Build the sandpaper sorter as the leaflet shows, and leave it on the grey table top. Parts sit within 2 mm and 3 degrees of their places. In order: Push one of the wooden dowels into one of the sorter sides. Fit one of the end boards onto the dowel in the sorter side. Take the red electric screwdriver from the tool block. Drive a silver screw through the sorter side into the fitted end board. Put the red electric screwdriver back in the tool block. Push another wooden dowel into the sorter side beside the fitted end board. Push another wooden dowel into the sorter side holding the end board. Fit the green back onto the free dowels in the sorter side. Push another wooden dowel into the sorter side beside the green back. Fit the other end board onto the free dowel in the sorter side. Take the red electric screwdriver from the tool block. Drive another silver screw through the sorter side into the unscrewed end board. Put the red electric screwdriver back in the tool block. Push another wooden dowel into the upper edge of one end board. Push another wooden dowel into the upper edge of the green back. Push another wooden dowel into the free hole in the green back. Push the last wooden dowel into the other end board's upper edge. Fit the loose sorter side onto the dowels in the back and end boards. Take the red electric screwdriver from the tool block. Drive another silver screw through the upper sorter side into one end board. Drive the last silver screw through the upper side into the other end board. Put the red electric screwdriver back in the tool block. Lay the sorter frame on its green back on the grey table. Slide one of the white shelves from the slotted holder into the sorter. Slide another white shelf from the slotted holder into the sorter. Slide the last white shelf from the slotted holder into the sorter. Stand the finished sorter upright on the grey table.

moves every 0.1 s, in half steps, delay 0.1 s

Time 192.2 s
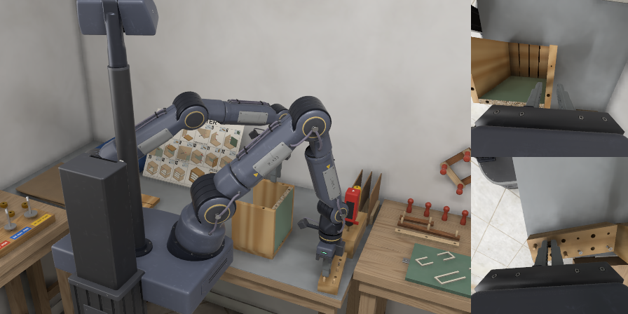C526 R570747554500600500542500591006e546614541 L536706631498600500543500590030e466631599

R496450500 L466486551
R487428507 L452482576
R475418518 L445482587
R457410532 L440490593
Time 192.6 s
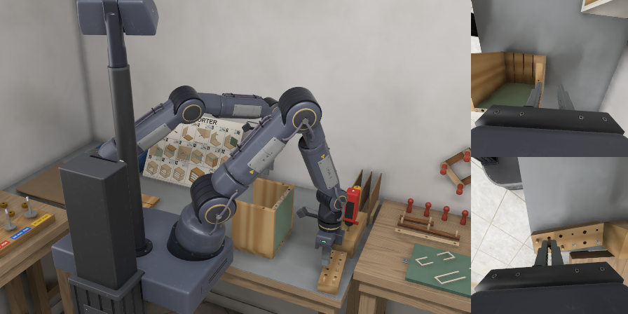C526 R567731557501600500542500591006e536605538 L525703648499600500543500590030e462627606

R439408543 L442500591
R426412550500502502500 L454512570
R422420555500502502500 L471520541
R421424557 L487514517
